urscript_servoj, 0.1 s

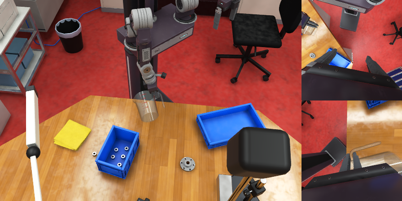R joints 27 40 138 79 16 16, 310 -240 120, 10 24 -96, 86 -51 -4, 12. L joints -10 10 75 0 96 10, 384 131 495, 0 0 -100, 0 100 0, 110. Torso joints 797. Camera 1073 -893 1373, -48 38 -79, 62 78 0
servoj([0.4774, 0.6927, 2.4131, 1.3716, 0.2709, 0.2720]) # right
rq_move(228) # right
servoj([-0.1723, 0.1701, 1.3061, -0.0004, 1.6668, 0.1729]) # left
rq_move(0) # left
set_torso([0.797])

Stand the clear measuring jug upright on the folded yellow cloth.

servoj([0.5571, 0.6645, 2.3972, 1.0426, 0.3175, 0.3971]) # right
rq_move(255) # right
servoj([-0.1724, 0.1696, 1.3069, -0.0008, 1.6659, 0.1731]) # left
